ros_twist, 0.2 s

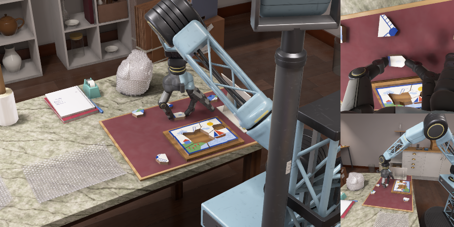R 730 -97 793, 0 -2 -100, -35 -94 2, 42, tips 0 -35 176, 30 122 159, 0 31 178, -30 121 160. Base. Camera -690 913 1878, 70 -48 -53, -57 -82 -2

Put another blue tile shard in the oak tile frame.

twist: {linear: {x: 0.001, y: 0.001, z: 0.015}, angular: {x: 0.00, y: 0.00, z: 0.00}}
gripper: {position: 0.027}
thumb: {thumb_x: 0.000, thumb_y: 0.005, thumb_z: -0.001}
index: {index_x: 0.000, index_y: -0.018, index_z: 0.013}
middle: {middle_x: 0.000, middle_y: -0.007, middle_z: 0.003}
ring: {ring_x: 0.000, ring_y: -0.022, ring_z: 0.014}
cmd_vel: {linear: {x: 0.000, y: 0.000}, angular: {z: 0.00}}
